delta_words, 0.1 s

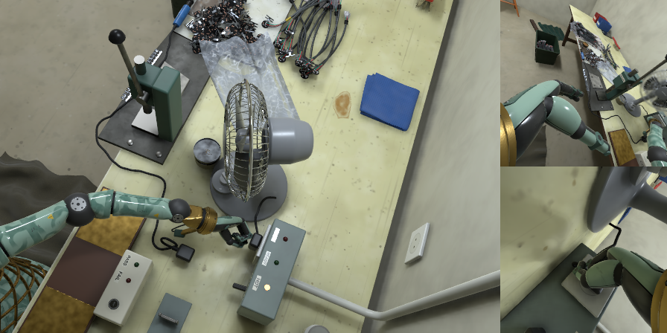R 114 1132 291, 59 35 -73, 71 21 68, 0, tips 29 54 86, 17 35 53, 5 35 55. L -539 879 602, 78 35 -52, -36 -43 -83, 81, tips 13 10 103, 18 -89 104, 3 -89 105. Camera 1189, 10 91 41, 99 -11 0

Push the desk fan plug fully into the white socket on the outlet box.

R left 13 up 5 away 4 tipaway 2 cw 1 tipleft 2t500500500i500500500m500504506 L right 7 down 1 tipaway 0
